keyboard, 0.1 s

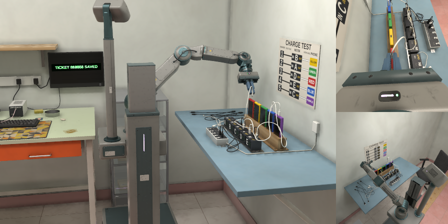R 461 473 2233, 12 72 -69, -98 0 -17, 6. Base. Camera 670, 0 25 97, 100 0 0

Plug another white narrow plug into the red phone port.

> f2 s1 x6
